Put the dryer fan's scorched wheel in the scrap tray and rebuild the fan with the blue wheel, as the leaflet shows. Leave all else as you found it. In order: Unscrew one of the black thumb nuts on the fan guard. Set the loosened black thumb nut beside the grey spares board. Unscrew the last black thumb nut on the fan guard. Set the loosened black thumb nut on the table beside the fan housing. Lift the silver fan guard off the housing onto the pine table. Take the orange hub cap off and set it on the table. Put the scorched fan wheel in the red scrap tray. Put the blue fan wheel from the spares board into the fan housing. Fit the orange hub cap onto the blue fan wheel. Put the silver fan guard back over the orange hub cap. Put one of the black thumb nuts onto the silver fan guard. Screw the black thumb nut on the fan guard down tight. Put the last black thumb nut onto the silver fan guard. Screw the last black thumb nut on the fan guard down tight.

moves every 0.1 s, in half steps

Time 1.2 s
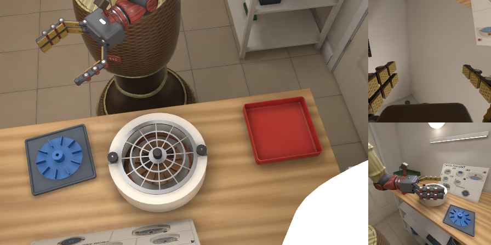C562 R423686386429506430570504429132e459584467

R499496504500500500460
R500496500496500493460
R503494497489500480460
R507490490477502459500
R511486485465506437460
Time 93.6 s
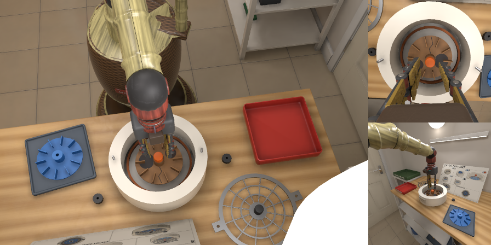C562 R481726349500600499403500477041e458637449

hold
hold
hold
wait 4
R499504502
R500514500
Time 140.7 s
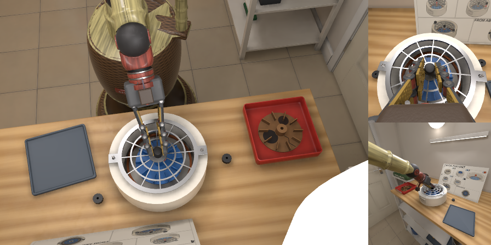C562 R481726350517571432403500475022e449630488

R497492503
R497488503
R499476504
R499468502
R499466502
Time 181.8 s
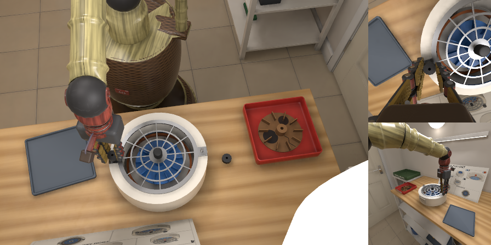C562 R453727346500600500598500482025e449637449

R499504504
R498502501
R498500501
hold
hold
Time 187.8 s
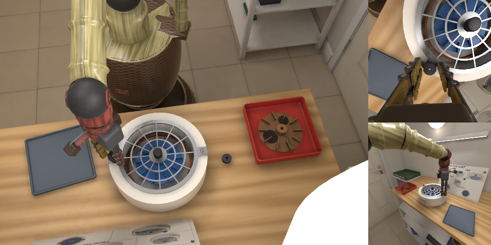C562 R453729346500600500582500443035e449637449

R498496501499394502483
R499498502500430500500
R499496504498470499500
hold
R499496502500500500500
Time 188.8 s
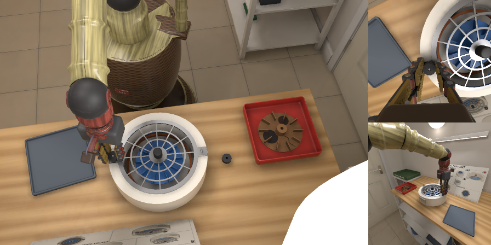C562 R453729346500600500598500479025e449637448

R498498501500592500500
R498498501500616500500
R497498503500618500500
R497498503500618500500
R497498503500618500500
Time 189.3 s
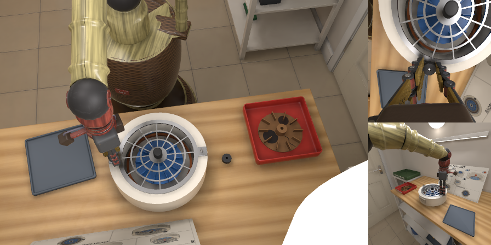C562 R453729346500600500534500406024e449637448

R496498505500618500500
R496498505500618500500
R496498505500618500500
R496498505500618500500
R498498508500618500500
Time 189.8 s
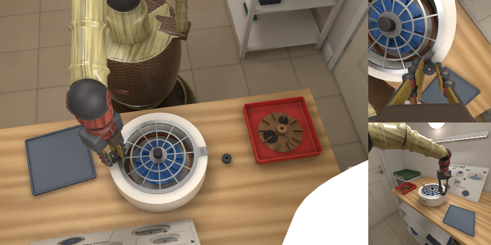C562 R453729345500600500436500423024e449637448

R498498508501618498500
R498498508501618498500
R498498508502618499500
R500498506502618499500
R500498506502618499500
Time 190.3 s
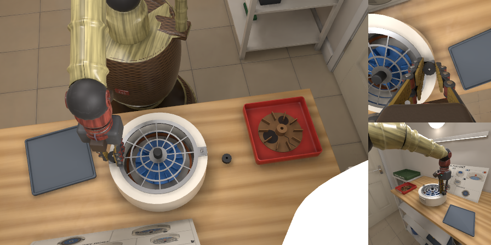C562 R452729346500600500402500517024e449637448

R500498506501618498504
R500498506501618498500
R502498507501618498500
R503498505501618498500
R503498505501618498500
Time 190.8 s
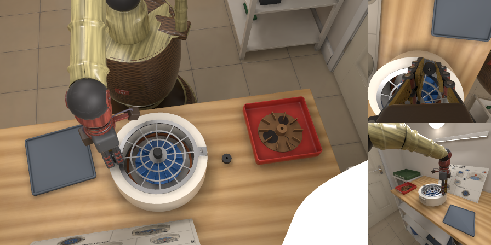C562 R452729346499600500466500594024e449637448

R503498505501618498500
R501498502499618498500
R501498502499610498511
R501498502499570498500
R499496502500528500500
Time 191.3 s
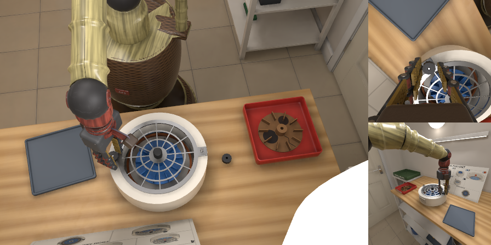C562 R453729346500600500546500589036e449637448

hold
R499496504500492500500
R499496504500454500500
R497496503500412500500
R498496501500388500500
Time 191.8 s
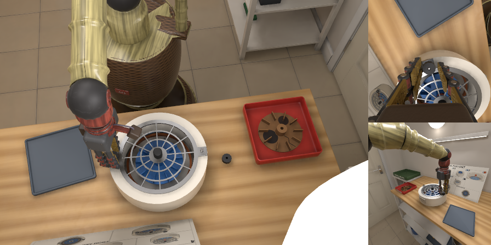C562 R453729346500600500507500600036e449637448

R499498502500384500500
R499496502500384500500
R499496504500384500500
R497496503500384500500
R499496504500384500500
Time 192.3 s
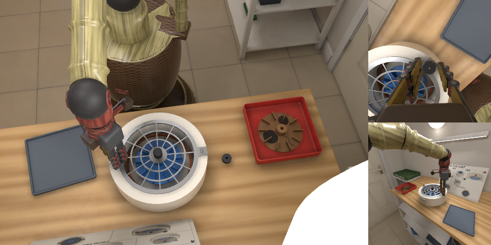C562 R453729346500600500417500556036e449637448

R499496502500384500500
R499496502500384500500
R498498501500384500500
R497498503500384500500
R499496504500384500500
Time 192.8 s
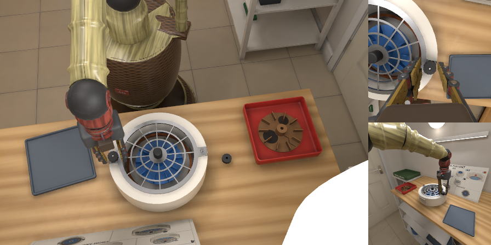C562 R452729346500600501410500457036e449637448

R499496504500384500500
R499496502500384500500
R499496502498384499500
R499496502498384499500
R497496503500384500500
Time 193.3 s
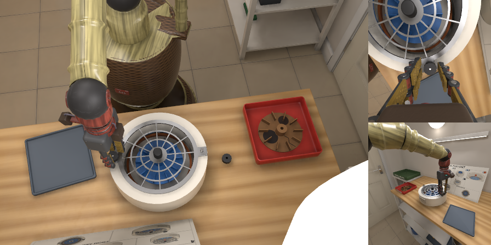C562 R453729346500600500492500400036e449637448

R498498501500384500500
R499498502500384500500
R499496504498384499500
R499496504498384499500
R499496504498386499500
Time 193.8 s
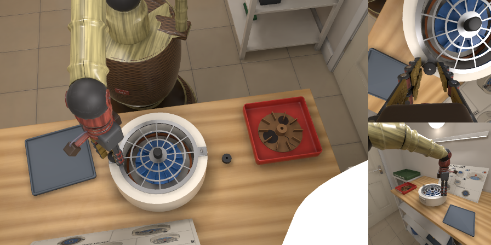C562 R453729346500600500582500443036e449637449

R499496502499394502483
R499496502499430502500
R499496502500470500500
hold
hold
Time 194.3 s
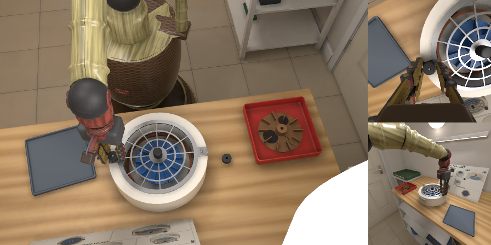C562 R453729346500600500598500482026e449637448

hold
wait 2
R497496503500500500492
hold
hold
R498496501500546500500
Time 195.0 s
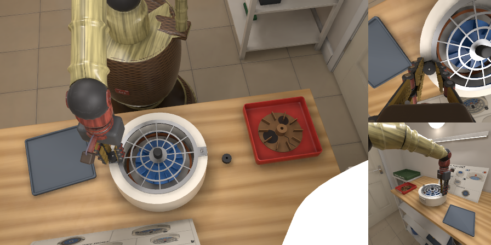C562 R453729346500600500598500482024e449637448

R498496501500592500500
R497496503500614500504
R497496503500616500500
R497496503500618500500
R497496503500618500500
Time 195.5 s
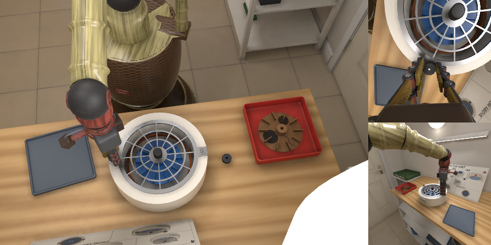C562 R453729346500600500543500410024e449637448

R496496505500616500500
R496496505500616500500
R498496506500618500500
R498496506500618500500
R498496506501616498500
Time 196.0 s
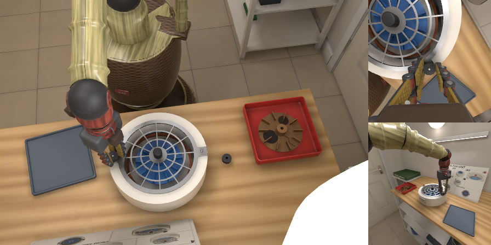C562 R453729346500600500443500418024e449637448

R498496506501616498500
R498496506501616498500
R500496506501618498500
R500496506501618498500
R500496506501616498500
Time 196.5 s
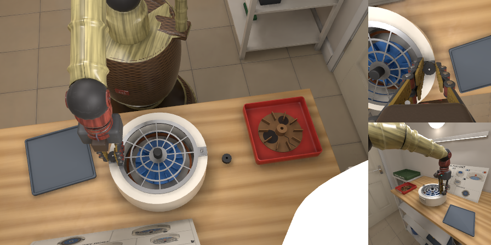C562 R452729346500600499400500508024e449637449

R501496504501616498500
R501496504501616498500
R501496504501618498500
R501496504501618498500
R501496504501616498500
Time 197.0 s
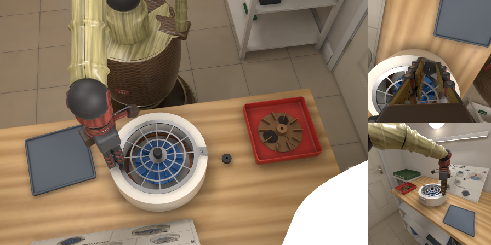C562 R452729346499600500457500590024e449637449

R501496502499616498500
R501496502499618498500
R501496502499610498511
R501496502499570498500
hold
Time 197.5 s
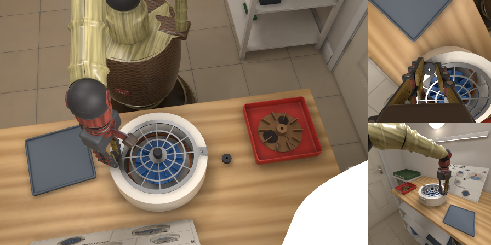C562 R452729346500600500545500589024e449637448

R501496502500504500500
hold
hold
hold
hold
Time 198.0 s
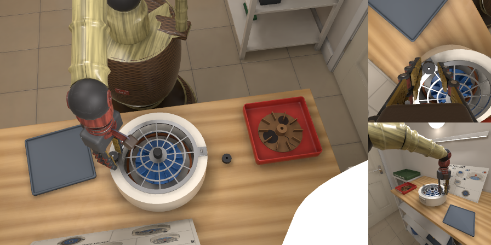C562 R453729346500600500547500588035e449637448

R498498501498492499500
R498498501498454499500
R499496504500412500500
R499496502500388500500
R499496502500384500500
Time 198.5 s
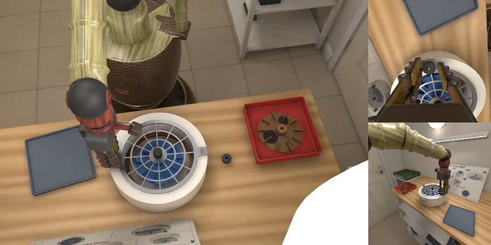C562 R453729346500600500496500600035e449637449

R498496501500384500500
R497496503500384500500
R499496504500384500500
R499498504500384500500
R499496502500384500500
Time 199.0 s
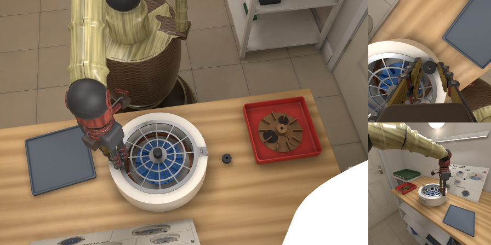C562 R453729346500600500412500547035e449637448

R498496501500384500500
R498496501500384500500
R499498504498384499500
R499496504498384499500
R499496504499384502500
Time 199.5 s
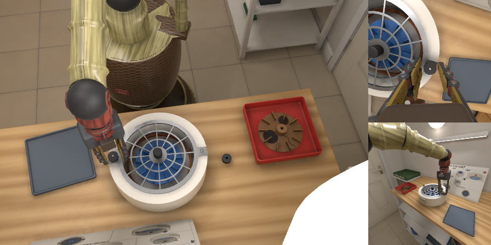C562 R453729346500600500415501447035e449637448

R498496501499384502500
R499498502500384500500
R499496502500384500500
R499496504500384500500
R499496504498384499500
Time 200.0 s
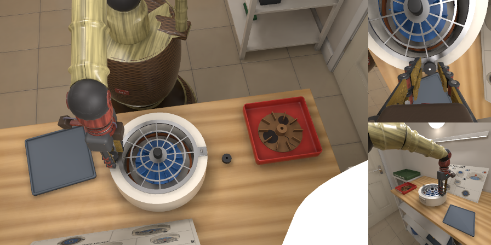C562 R453729346500600501503501400035e449637448

R497496503498384499500
R498496501500384500500
R499496502500384500500
R499498502500386500500
R499496504500394500483
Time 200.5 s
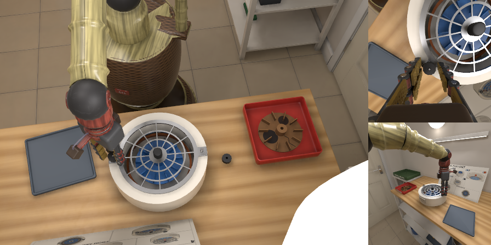C562 R453729346500600500588500452035e449637448

R499496504500430500500
R499496502498470499500
hold
hold
hold
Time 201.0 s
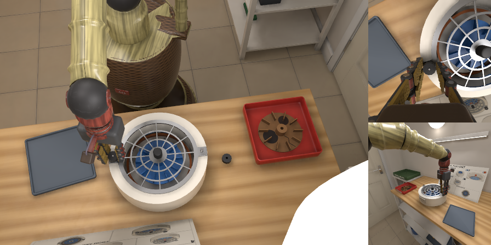C562 R452729346500600500598500482026e449637449

hold
hold
R499496502500500500492
hold
hold
R499496502500546500500
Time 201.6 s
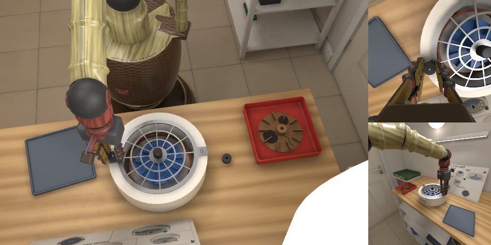C562 R452729346500600500598500482024e449637448

R499496502500592500500
R499496502500614500500
R499496502500616500504
R499496502500618500500
R499496504500618500500
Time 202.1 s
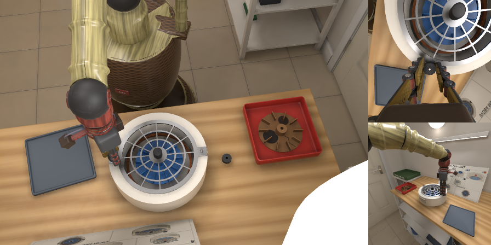C562 R453729346500600500543500410024e449637448

R499498504501616498500
R499498504501616498500
R499496504501616498500
R499496504500616500500
R499496504500616500500
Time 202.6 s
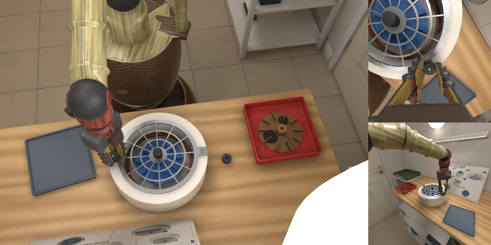C562 R453729346500600500444500417024e449637448

R499496504501616498500
R499498504501616498500
R498498506501616498500
R498496506501616498500
R498496506501616498500
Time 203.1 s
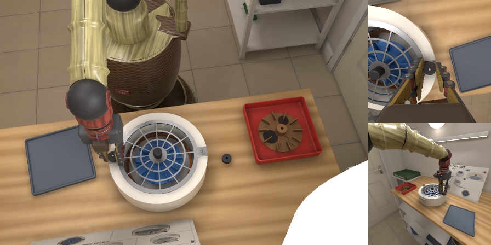C562 R452729346500600500400500507024e449637448

R500496506501618498500
R501496504501618498500
R501498504501616498500
R501498504501616498500
R501496504501616498500
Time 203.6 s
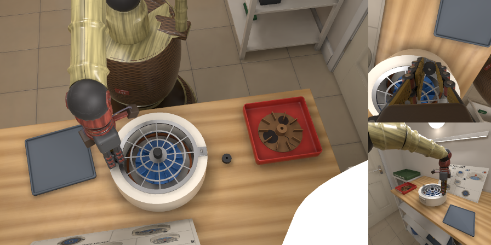C562 R452729346500600500456500590024e449637448

R501496504499616498500
R501496504499616498500
R501496504499610498511
R501496504500570500500
R501496502500528500500
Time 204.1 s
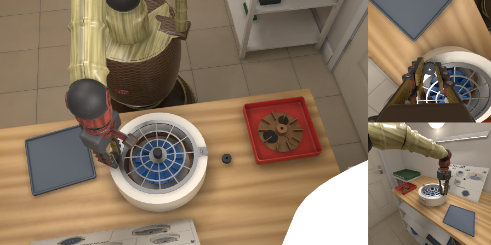C562 R452729346500600500545500589025e449637448

hold
hold
R497498503
R497498503499492498500
R497496503498452499500
